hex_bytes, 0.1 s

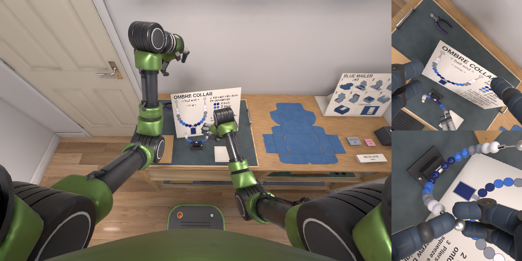R 58 787 431, -49 82 31, -69 -58 43, 1, tips 0 -10 129, 12 5 129, -12 11 131. L -89 441 565, -7 91 41, 82 -18 55, 72, tips 0 45 145, 12 -43 147, -12 -44 146. Base. Camera 1769, 0 87 50, 100 0 0

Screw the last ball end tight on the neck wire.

7ED81280480366FA27FFF8008008008008008008008008008008008008008008006E7800800800800800800800800800800800800
